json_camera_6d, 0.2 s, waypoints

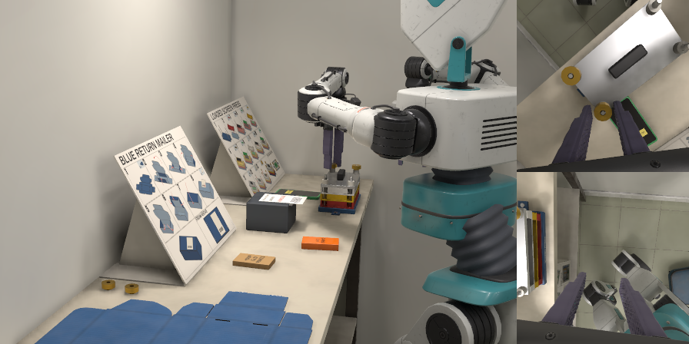R 431 -30 2019, -1 98 22, 95 8 -29, 54. L 223 -25 2175, -2 97 23, -69 15 -70, 35. Base. Camera 561, 1 -97 -22
{"right": {"position": [0.431, -0.030, 2.019], "rotation": [0.304, -0.207, 0.930, 0.953, 0.079, -0.294], "gripper": 0.054}, "left": {"position": [0.223, -0.025, 2.175], "rotation": [0.720, 0.168, -0.674, -0.694, 0.152, -0.704], "gripper": 0.035}, "base": [0.000, 0.000, 0.000]}

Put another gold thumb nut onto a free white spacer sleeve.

{"right": {"position": [0.431, -0.030, 2.019], "rotation": [0.304, -0.207, 0.930, 0.953, 0.079, -0.294], "gripper": 0.054}, "left": {"position": [0.218, -0.053, 2.157], "rotation": [0.753, 0.149, -0.641, -0.658, 0.165, -0.734], "gripper": 0.035}, "base": [0.000, 0.000, 0.000]}
